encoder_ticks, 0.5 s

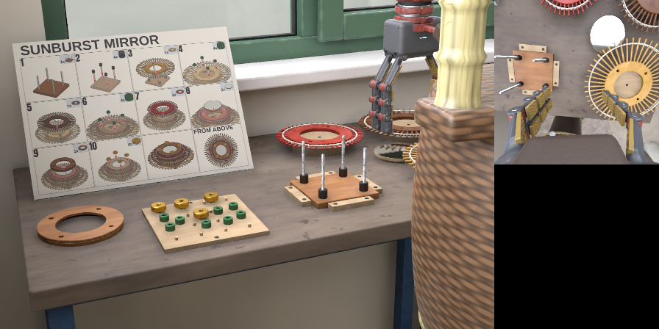R joints 0 9 46 107 2 18 -15, 445 1 125, 0 1 -100, 23 -97 -1, 103. Torso joints 320. Camera -647 569 474, 92 -23 -33, -25 -97 -3
2051,2154,2573,3261,2065,2251,1879,103,320

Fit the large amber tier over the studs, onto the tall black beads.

2143,2254,2595,3181,2044,2207,1893,103,320
